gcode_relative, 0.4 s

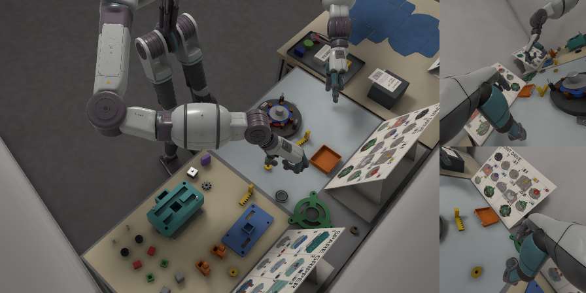R 737 -119 959, 1 0 -100, 83 56 1, 32, tips 24 22 136, 24 94 138, 9 55 93. L 621 259 968, 37 -34 -87, -64 58 -50, 73, tips 21 6 153, 21 -122 154, 9 -54 93. Base. Camera 1150 -829 2249, -40 38 -83, 66 75 3

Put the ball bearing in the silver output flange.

T1 G91 G1 X36.6 Y-34.6 Z-48.1 A-0.1 B0.0 C4.6 S32.7
T2 G91 G1 X0.0 Y0.0 Z0.0 A0.0 B0.0 C0.0 S73.6
